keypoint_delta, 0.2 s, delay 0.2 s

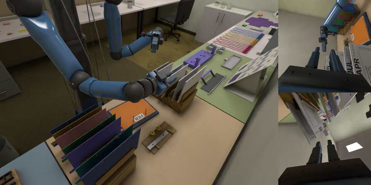R 169 401 540, 76 13 64, -58 -30 75, 21. L 104 385 792, -18 0 -98, 0 100 0, 32. Base. Camera 656, 3 68 73, 100 -5 0

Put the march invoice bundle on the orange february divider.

R545505457486517515477534512 B500500500
